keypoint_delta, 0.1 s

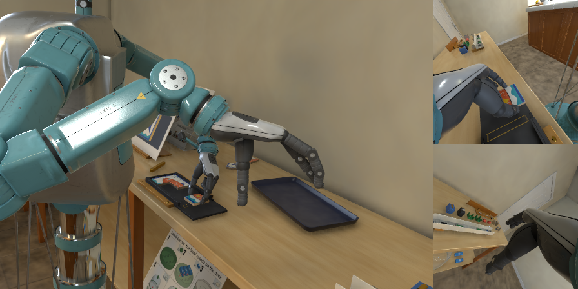R 110 239 568, 38 91 -19, 91 -40 -12, 96, tips 15 -12 123, 21 106 124, 4 106 125. L -25 512 1118, -35 90 -24, -58 -1 82, 32, tips 15 -15 124, 14 -79 125, 7 -45 63. Base. Camera 572, 2 29 96, 100 -7 0

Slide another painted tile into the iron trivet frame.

R500500500t500500500i500500500 L500501500509500489492500513t500486498i501514498m500500500 B500500500
